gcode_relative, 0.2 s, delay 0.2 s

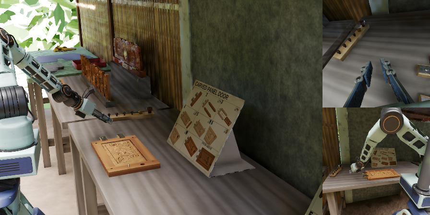R 378 552 67, 67 42 -61, 54 -84 0, 26. Base. Camera 254 -1559 686, 18 95 -26, 98 -20 -5

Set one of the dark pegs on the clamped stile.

M100 (base) 0.1 4.5 0.0
